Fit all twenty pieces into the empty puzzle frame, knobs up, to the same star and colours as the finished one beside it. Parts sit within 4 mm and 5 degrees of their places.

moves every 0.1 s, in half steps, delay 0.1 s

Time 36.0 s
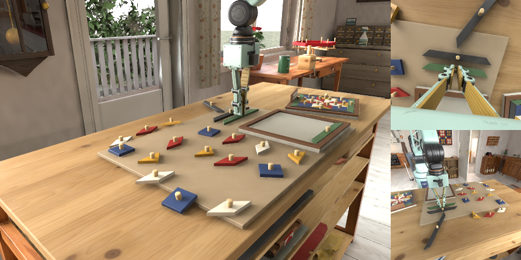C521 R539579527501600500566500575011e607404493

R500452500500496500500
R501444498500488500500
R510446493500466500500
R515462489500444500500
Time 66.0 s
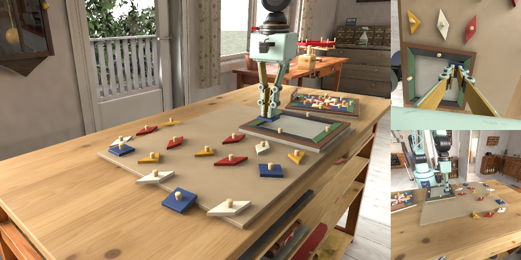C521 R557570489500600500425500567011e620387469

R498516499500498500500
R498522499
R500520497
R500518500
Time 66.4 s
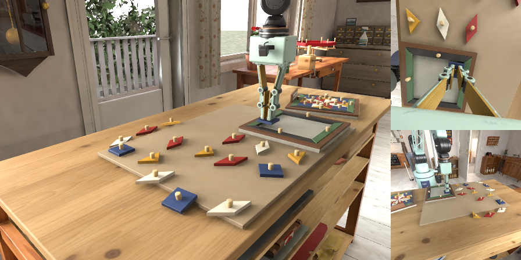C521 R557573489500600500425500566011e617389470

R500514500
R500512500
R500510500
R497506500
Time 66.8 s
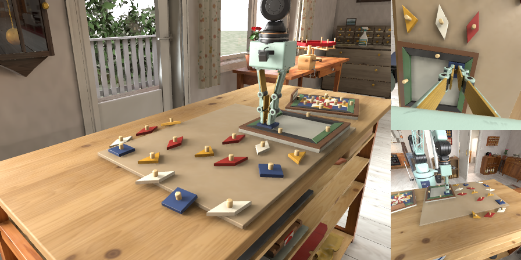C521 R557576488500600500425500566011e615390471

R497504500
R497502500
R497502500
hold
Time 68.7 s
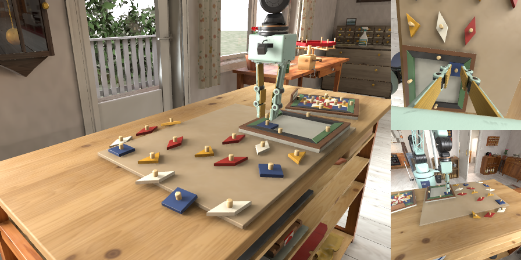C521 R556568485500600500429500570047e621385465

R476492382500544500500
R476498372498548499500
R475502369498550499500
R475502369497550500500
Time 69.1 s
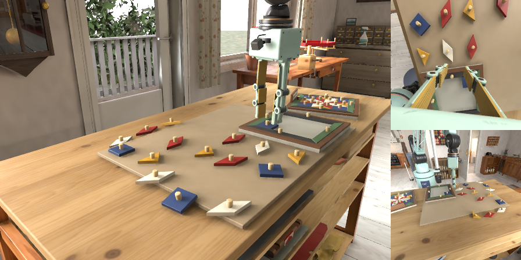C521 R551565460500600502455499590056e618385449

R477500368496550502500
R477500371494548501500
R477504380494544501500
R480508397494540501500
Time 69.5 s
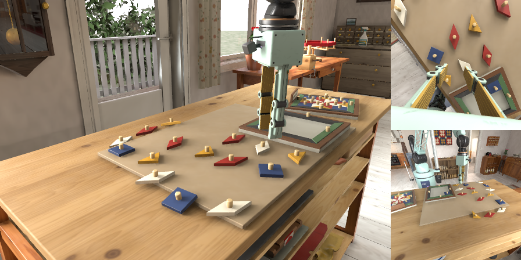C521 R546566433500600502490498600056e616387434

R484516420494530501500
R489526443494522501500
R492528470
R498522489496504502500
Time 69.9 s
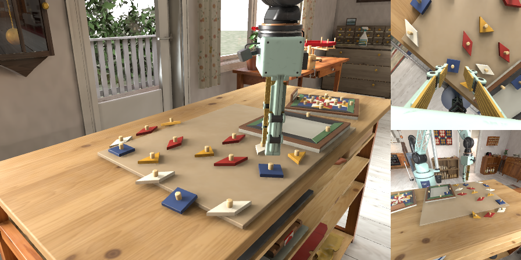C521 R543569417500600502511498599056e612390427

R498512499
R500506500497500500500
hold
hold
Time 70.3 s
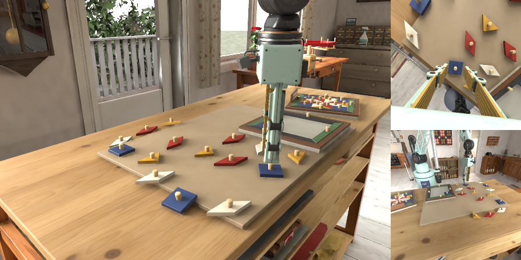C521 R543572417500600500512500599056e611391427

hold
R500508500500500500472
R500520500
R500530500
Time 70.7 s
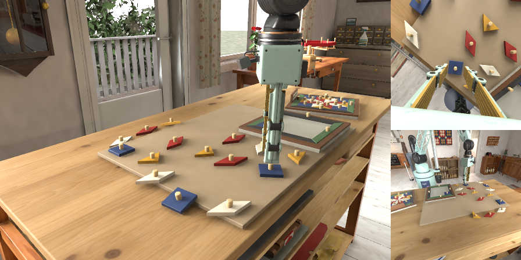C521 R543573417500600500512500599056e609392427

R500532500
R500526500
R500520500
hold
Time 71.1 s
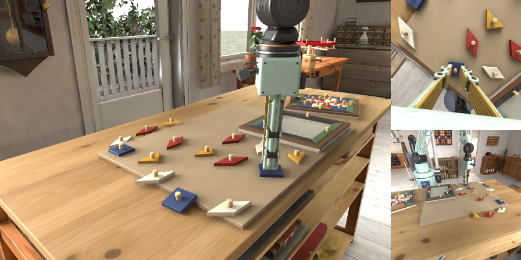C521 R543579417500600500512500599028e605395426

R501502498
hold
R500500500500500500472
hold
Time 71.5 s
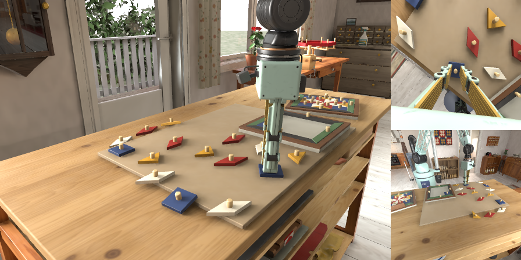C521 R543580417500600500512500599028e605395426

hold
hold
hold
hold
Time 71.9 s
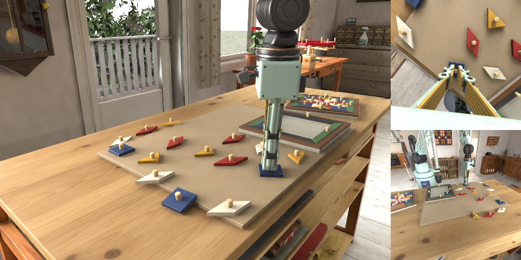C521 R543580417500600500512500599011e605395426

hold
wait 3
R500488500
R500474500
R502458501
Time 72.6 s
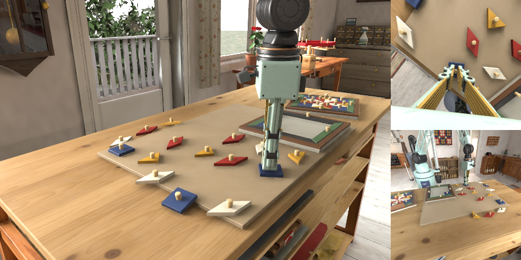C521 R543578417500600500512500599011e607394426

R505450506500502500500
R520450527500508500500
R537456551498516499500
R554474576500526497500
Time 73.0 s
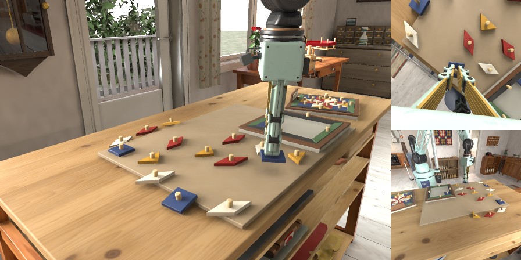C521 R546568420499600500516500599011e616386431

R568490590500532497500
R574500600501534498500
R577500602504534498500
R577500599505534496500
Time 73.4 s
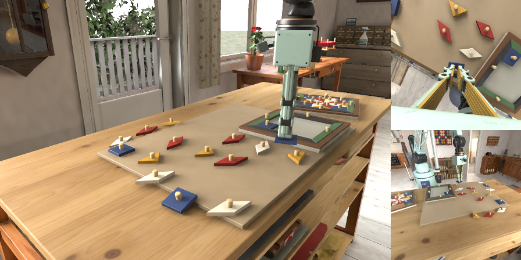C521 R560566440498600498538503592011e625380443

R573500597503532495500
R566502589503530495500
R559504579505526496500
R546508563505522496500
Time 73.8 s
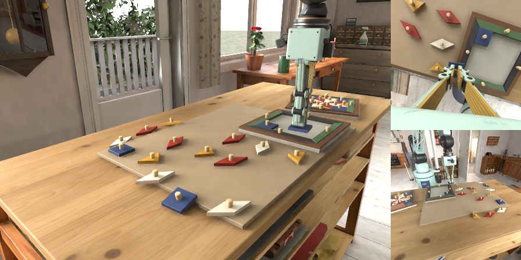C521 R575566459499600498558503581011e632377454

R535512547505516496500
R520518527
R507516510504504498500
R500512503
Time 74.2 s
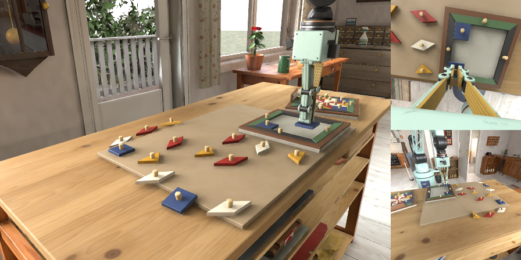C521 R582568468500600499566501575011e632378458

hold
hold
hold
R502508501
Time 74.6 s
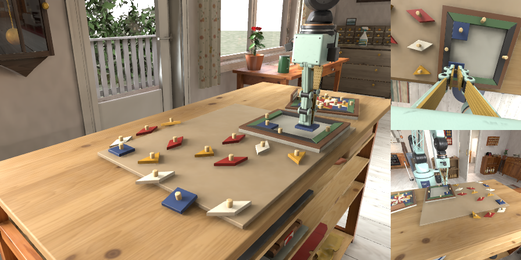C521 R582569468500600500567500575011e631378458

R500516503
R499520502
R500520500
R500518500
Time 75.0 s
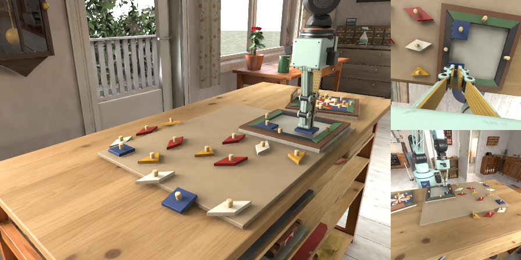C521 R582573468500600500567500575011e627380459

R500516500
R500510500
R500510500
R500506497
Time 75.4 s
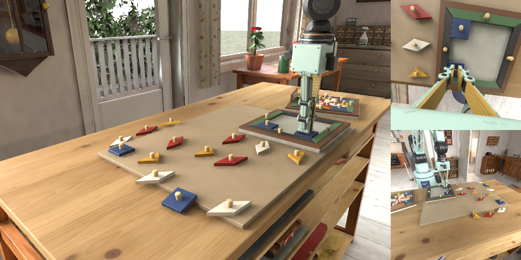C521 R582576468500600500567500575011e625382459

R500504497
R501502496
hold
R501502498
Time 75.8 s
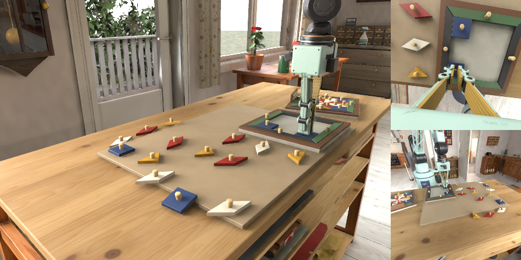C521 R582577467500600500567500575011e624382459

hold
hold
R500500500500500500510
hold
hold
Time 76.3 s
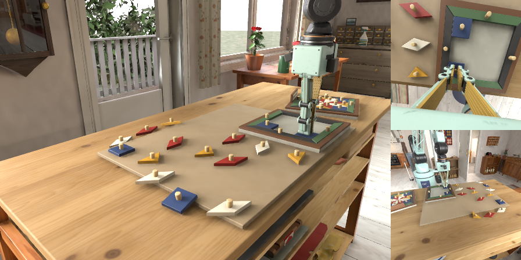C521 R582577467500600500567500575011e624382459

hold
hold
hold
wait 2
R500488500
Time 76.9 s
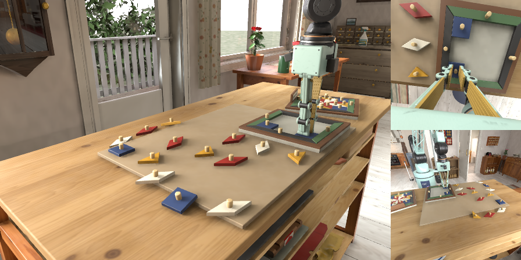C521 R582577467500600500567500575021e624382459

R498474499500500500535
R495458494
R482452484
R456460461502500497500
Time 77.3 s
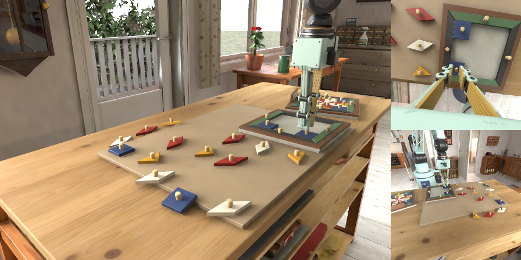C521 R580569466499600500567500575021e631378456

R428478439503498495500
R409494420503498495500
R406498415503498495500
R401500412502498497500
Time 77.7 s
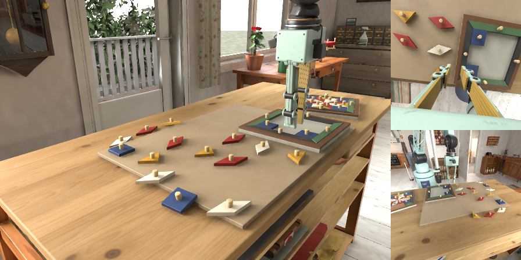C521 R563565451504600504566495575048e623381445

R400502414502498497500
R401504415501498498500
R402504413501496498500
R401502412501496498500
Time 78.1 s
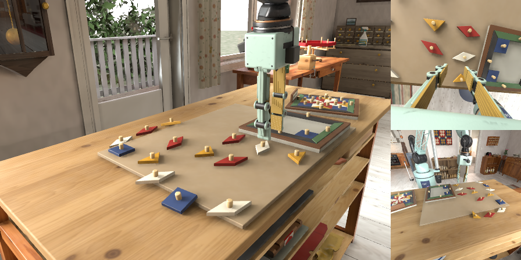C521 R542565433508599508564489576056e611390433

R400502414500498500500
R401504415500498500500
R401504415501498498500
R401504412503498500500
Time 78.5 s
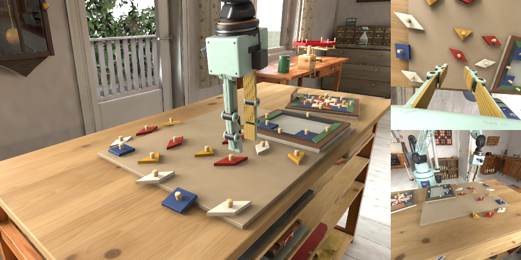C521 R521565415511599510562485577056e598402422

R400504414503498500500
R402504413502498501500
R403506416502498501500
R408508422503498500500
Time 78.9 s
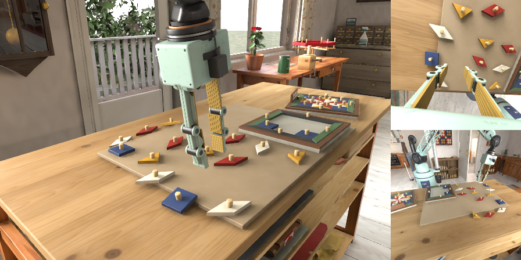C521 R501565397514598513561481577056e585419410

R418512432501496498500
R440526450
R460536467
R480536483499500504500
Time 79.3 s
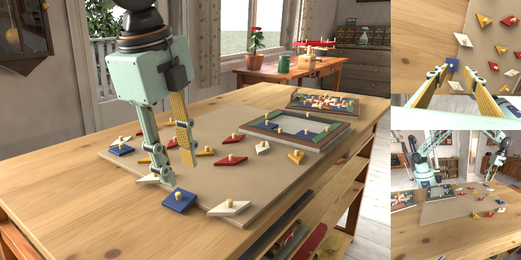C521 R488569385516598515559478577056e576435403

R494526498
R502514504
R500506503
hold
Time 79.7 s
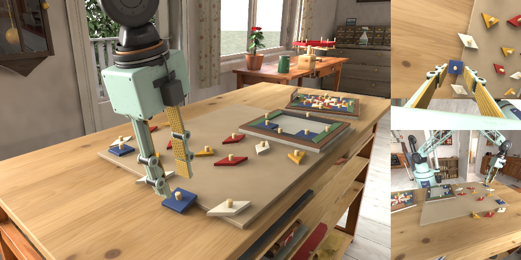C521 R487573385515598515560479577056e575436402

hold
hold
R499510502501500498472
R500520503
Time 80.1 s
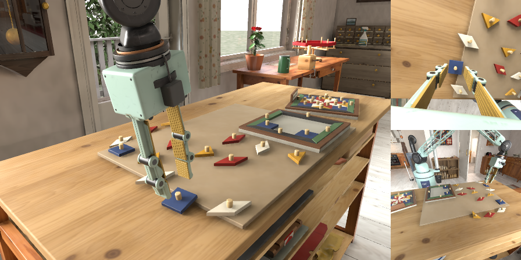C521 R487573385515598515560479577056e575436402

R500532503
R504532505
R502526504500500500500
R503518502
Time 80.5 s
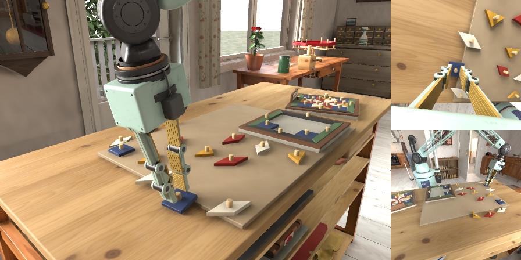C521 R487580386516598515560478577028e573439402

R502508501
R502504501
hold
R500500500500500500472
hold
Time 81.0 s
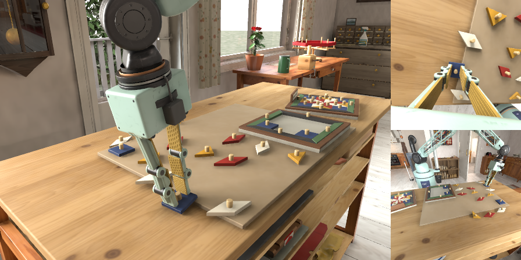C521 R488581386516598515560478577028e573440402

hold
hold
hold
hold
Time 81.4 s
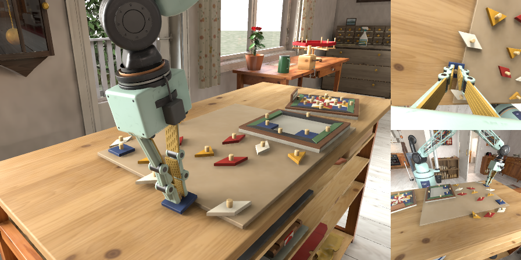C521 R487581386516598515560478577011e573440402

hold
hold
R500486500
R500472500499500502500
R501454498490500510500
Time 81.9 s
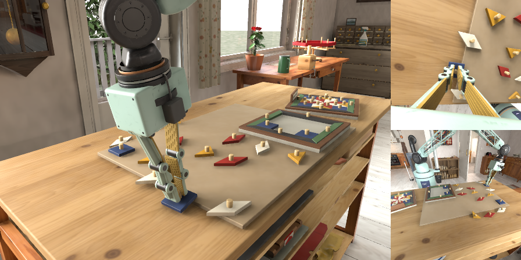C521 R487578386515598515560479577011e574438402

R503446502483500517500
R519440518478502521500
R539450538479502519500
R568468563
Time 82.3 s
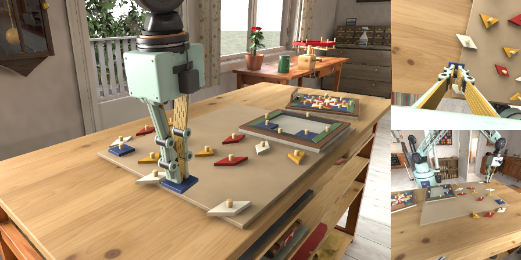C521 R491568390501600503562497579011e586418411

R588484580493502503500
R597498591
R600498594
R600500594
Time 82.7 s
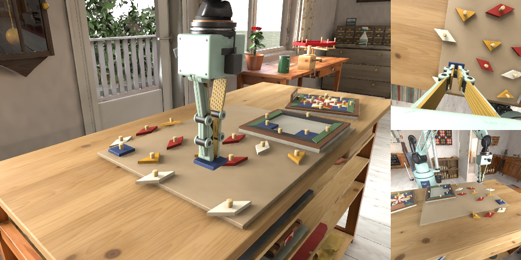C521 R511566408497600498562503578011e599401424

R600500594503502495500
R601500592
R601500592503502495500
R600500594
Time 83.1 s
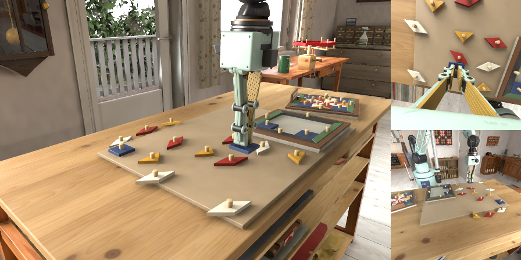C521 R533566427497600499563503577011e611390434

R600500594503502492500
R600500594
R600500594503502495500
R600500594503502495500
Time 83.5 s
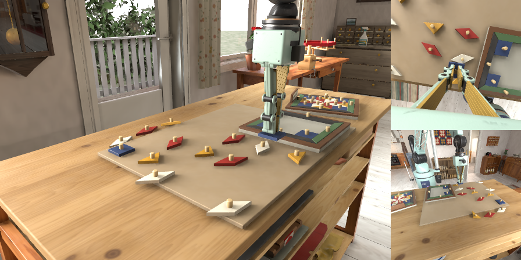C521 R554566447498600498564503577011e621383446

R600500594
R599502593
R600500594503502495500
R600500594
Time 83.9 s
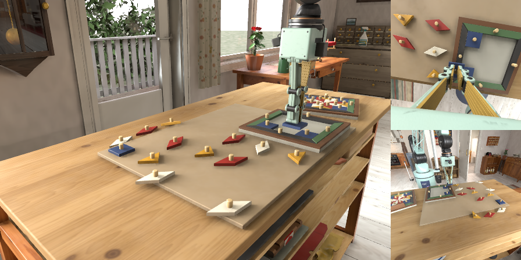C521 R576566467498600498565503576011e632377457

R599500593503502495500
R593502586
R586504579505502493500
R571508566
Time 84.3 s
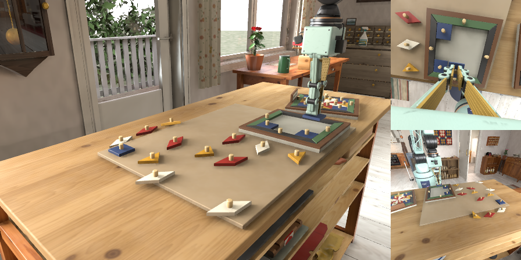C521 R596566485498600498566503575011e643374469

R553512550
R530516531
R511518515
R501514506
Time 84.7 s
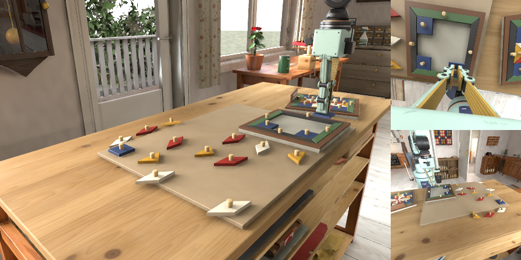C521 R603569492499600499566501575011e643374474

hold
hold
R500500500
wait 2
R499508502
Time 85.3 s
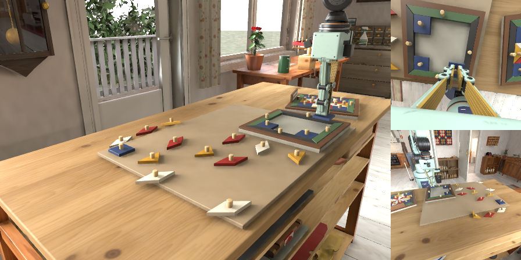C521 R604570492500600500566500575011e642375474

R497516500
R497520500
R500518500
R500518500
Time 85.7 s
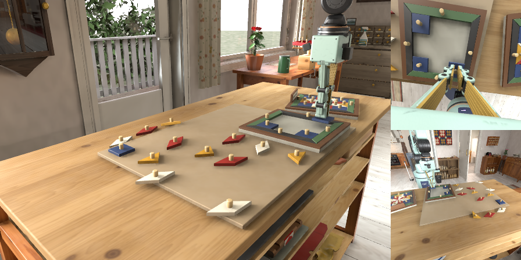C521 R603573492501600500566500575011e638377476

R500516500
R500512500
R500508500
R503506500
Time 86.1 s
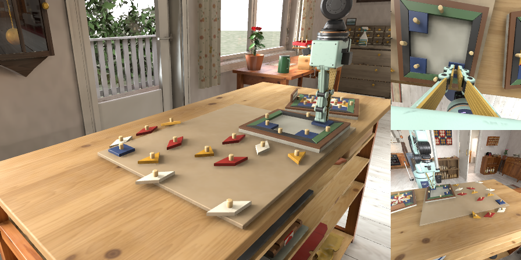C521 R603576493500600500566500575011e635379477

R504504501
hold
R503502500
hold
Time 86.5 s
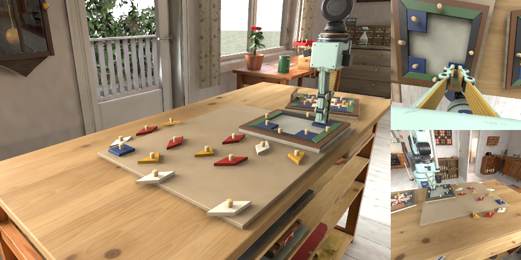C521 R604577493500600500566500575011e635379478

hold
R500502500500500500510
hold
hold
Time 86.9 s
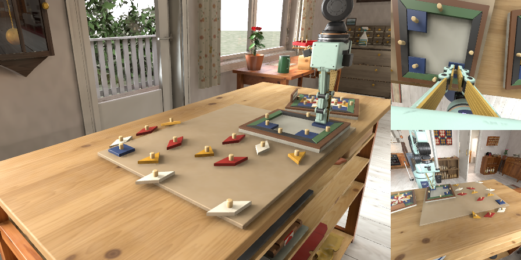C521 R604577493500600500566500575011e635379478

hold
hold
hold
R500486500
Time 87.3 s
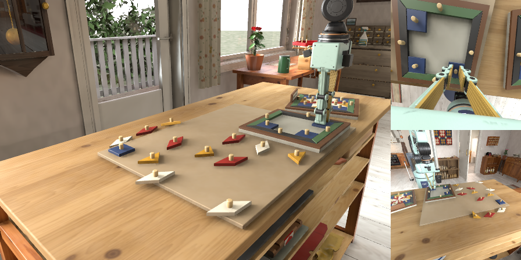C521 R604577493500600500566500575021e635379478

R498470499500500500535
R488454496
R470450493
R434462482
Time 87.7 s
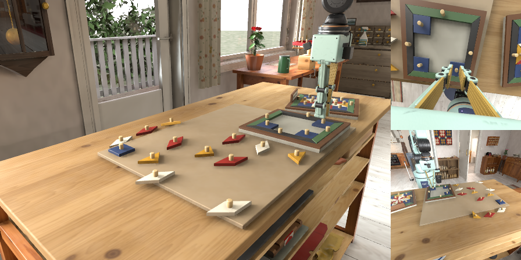C521 R601568492500600500566500575035e642375473

R399480472
R376496468
R370498466
R366500464
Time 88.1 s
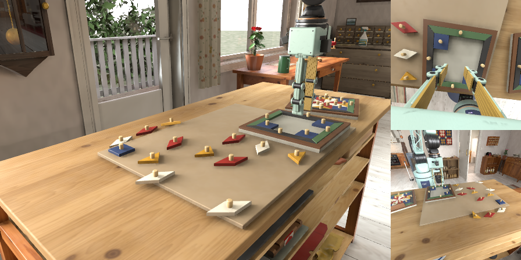C521 R578565486502600501566499575056e632379467

R364502464
R365502462
R366504464
R366502464
